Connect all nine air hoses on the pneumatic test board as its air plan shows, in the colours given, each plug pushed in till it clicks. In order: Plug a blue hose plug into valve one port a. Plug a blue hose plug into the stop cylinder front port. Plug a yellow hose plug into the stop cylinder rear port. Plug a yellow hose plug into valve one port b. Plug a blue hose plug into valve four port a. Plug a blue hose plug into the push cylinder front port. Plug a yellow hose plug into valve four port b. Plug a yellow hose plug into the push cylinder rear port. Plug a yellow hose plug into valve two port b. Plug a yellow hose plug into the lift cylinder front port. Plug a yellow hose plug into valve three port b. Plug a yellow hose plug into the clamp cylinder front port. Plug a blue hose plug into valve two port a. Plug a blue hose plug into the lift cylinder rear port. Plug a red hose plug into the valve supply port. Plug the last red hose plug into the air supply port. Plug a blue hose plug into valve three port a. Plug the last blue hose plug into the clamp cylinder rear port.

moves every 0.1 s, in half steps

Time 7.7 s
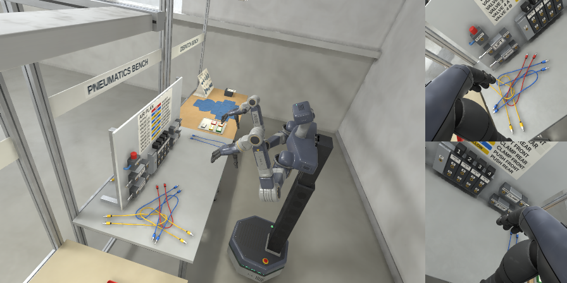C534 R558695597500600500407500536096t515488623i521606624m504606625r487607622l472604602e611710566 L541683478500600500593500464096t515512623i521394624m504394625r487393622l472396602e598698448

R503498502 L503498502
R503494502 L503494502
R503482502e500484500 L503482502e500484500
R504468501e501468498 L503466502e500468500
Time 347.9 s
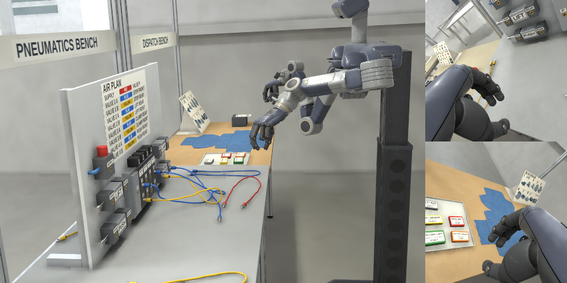C514 R572602865486598515433479571027t515526624i524568626m506568625r490540566l479539559e615627815 L538605646483598491583520552027t515474624i524433625m506432625r490460566l479461560e629545615

L502478447
L502492481
hold
hold
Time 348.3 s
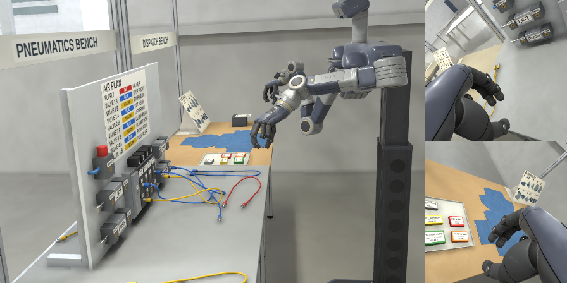C514 R572602865486598515433479571027t515526624i524568626m506568625r490540566l479539559e615627815 L538602639482598490585521548027t515474624i524433625m506432625r490460566l479461560e636544615

hold
hold
L503498503
hold
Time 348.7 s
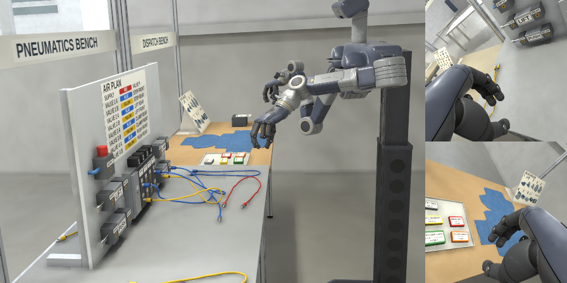C514 R572602865486598515433479571027t515526624i524568626m506568625r490540566l479539559e615627815 L538602639482598490585521548027t515474624i524433625m506432625r490460566l479461560e636544615

L503500503500502500500
hold
L504498501500500500500
L502498501
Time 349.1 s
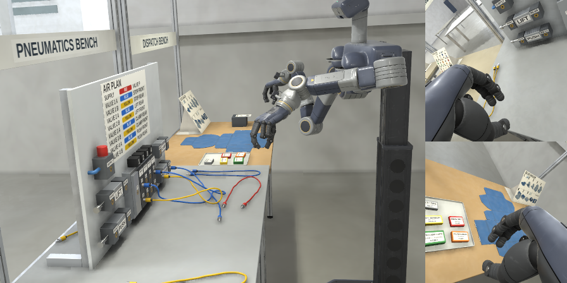C514 R572602865486598515433479571027t515526624i524568626m506568625r490540566l479539559e615627815 L538602640482598490585521548027t515474624i524433625m506432625r490460566l479461560e636544615

Le498516496
Le498536493
Le499548492
Le501538493
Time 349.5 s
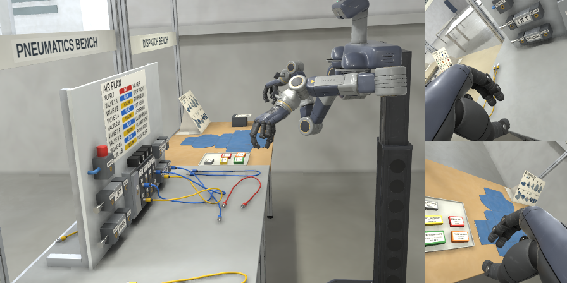C514 R571602865486598515433479571027t515526624i524568626m506568625r490540566l479539559e614627815 L538602640482598490585521548027t515474624i524433625m506432625r490460566l479461560e636551614

hold
hold
hold
B500501500
B500506500
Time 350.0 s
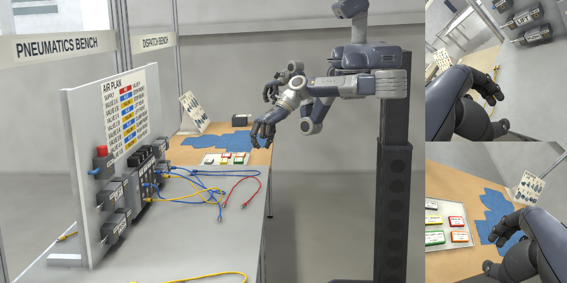C514 R572602865486598515433479571027t515526624i524568626m506568625r490540566l479539559e614627815 L538602640482598490585521548027t515474624i524433625m506432625r490460566l479461560e636553614

B501514500
B501521500
B502528500
B502535500
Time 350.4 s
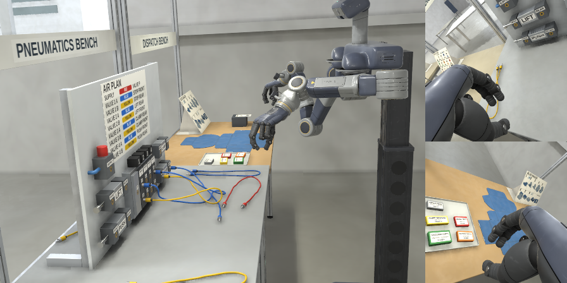C514 R570603858486598515433480571027t515526624i524568626m506568625r490540566l479539559e613627807 L536602632482598490585521548027t515474624i524433625m506432625r490460566l479461560e634553605

B502542500
L503500497 B502547500
B503552500
B503556500
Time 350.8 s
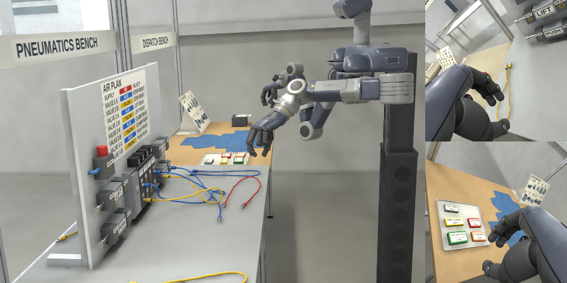C514 R566603838486598515433479571027t515526624i524568626m506568625r490540566l479539559e609627787 L532602612482598490585521548027t515474624i524433625m506432625r490460566l479461560e630553585

B503560500
B503562500
B504564500
B504566500
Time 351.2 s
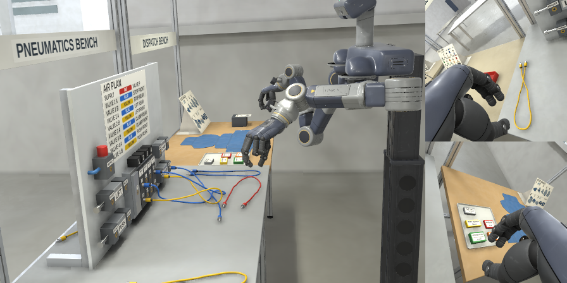C514 R560602811486598515433479571027t515526624i524568626m506568625r490540566l479539559e603627760 L526602585482598490585521548027t515474624i524433625m506432625r490460566l479461560e625553559

B504566500
B503565500
B503564500
B503562500
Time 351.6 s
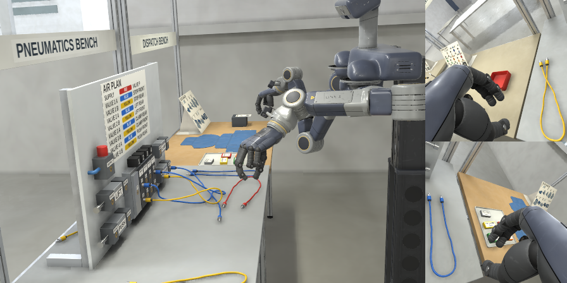C514 R554602782486598515433479571027t515526624i524568626m506568625r490540566l479539559e597627732 L520603556482598490585521548027t515474624i524433625m506432625r490460566l479461560e619553531

B503558500
B503554500
B503549500
B503544500
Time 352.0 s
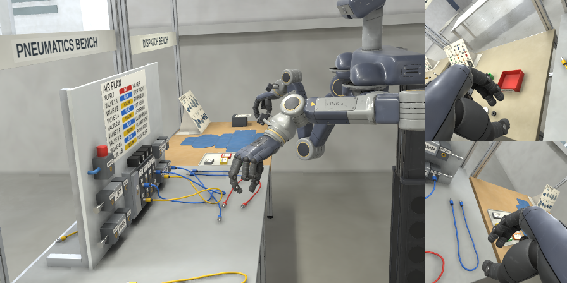C514 R549602758486598515433479571027t515526624i524568626m506568625r490540566l479539559e592627708 L516603533482598490585521548027t515474624i524433625m506432625r490460566l479461560e614553507

B502538500
B501531500
B501524500
B501517500
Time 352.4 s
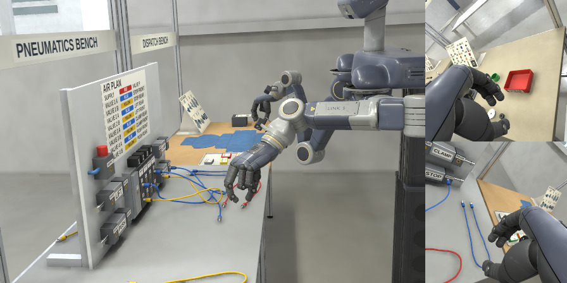C514 R547602744486598515433479571027t515526624i524568626m506568625r490540566l479539559e590627695 L513603519482598490585521548027t515474624i524433625m506432625r490460566l479461560e611553493

B501510500
hold
hold
hold
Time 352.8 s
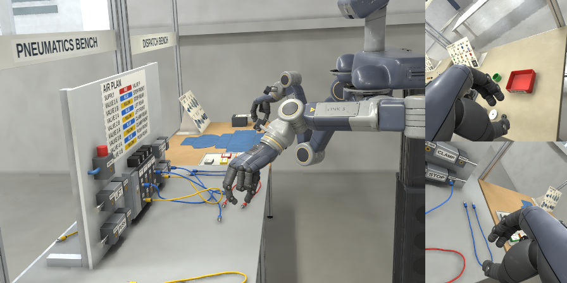C514 R546602742486598515433479571027t515526624i524568626m506568625r490540566l479539559e589627692 L512603516482598490585521548027t515474624i524433625m506432625r490460566l479461560e610553490

hold
hold
hold
hold
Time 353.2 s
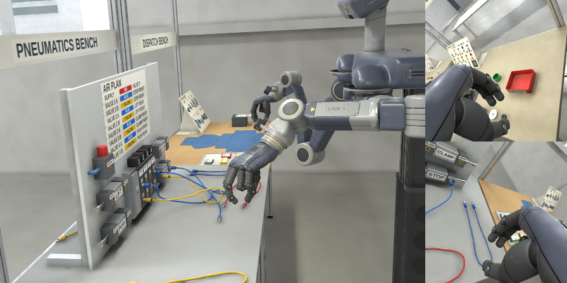C514 R546602742486598515433479571027t515526624i524568626m506568625r490540566l479539559e589627692 L512602517482598490585521548027t515474624i524433625m506432625r490460566l479461560e611553491

hold
hold
R482524472497490500500
R460548442494478501500
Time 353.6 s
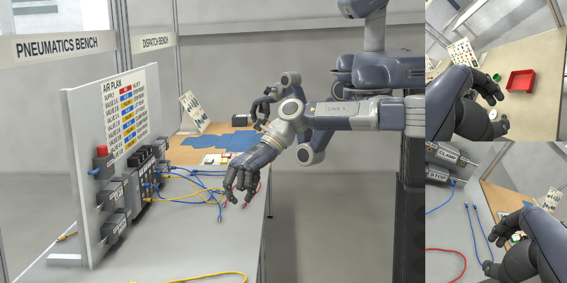C514 R544605740486598514431480569027t515526624i524568626m506568625r490540566l479539559e590628690 L512602517482598490585521548027t515474624i524433625m506432625r490460566l479461560e611553491

R450556428494474498500
R450556428494474498500
R452556430493474499500
R453556431493476499500
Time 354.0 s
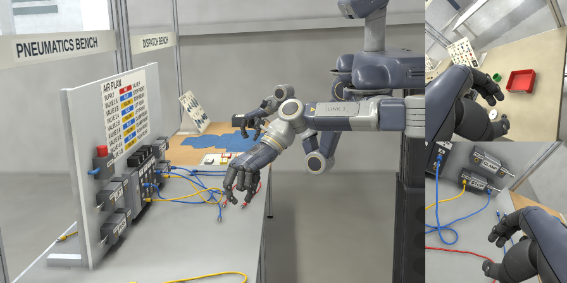C514 R534616726485599507420484557027t515526624i524568626m506568625r490540566l479539559e597633681 L512602517482598490585521548027t515474624i524433625m506432625r490460566l479461560e611553491

R452556432493476499500
R452556432494474498500
R452556430494474498500
R452556430494476498500
